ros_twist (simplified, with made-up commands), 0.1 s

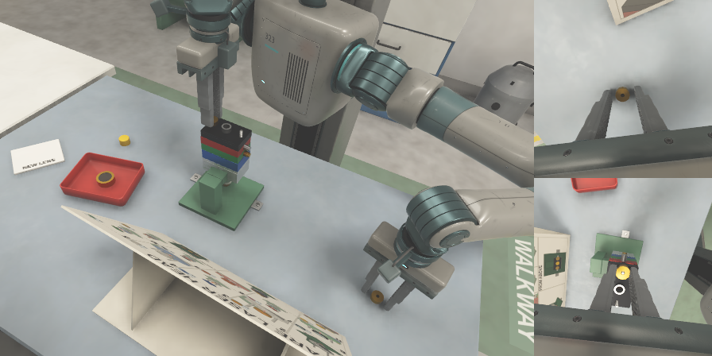R 430 63 1068, 0 -1 -100, -95 -31 0, 22. L 391 504 871, 0 0 -100, 3 -100 0, 40. Camera 791 497 1495, -54 -41 -73, -68 73 9

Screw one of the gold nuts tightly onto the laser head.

right_twist: {linear: {x: -0.001, y: 0.000, z: 0.000}, angular: {x: 0.02, y: -0.08, z: -1.57}}
right_gripper: {position: 0.000}
left_twist: {linear: {x: 0.000, y: 0.000, z: 0.000}, angular: {x: 0.00, y: 0.00, z: 0.00}}
left_gripper: {position: 0.040}
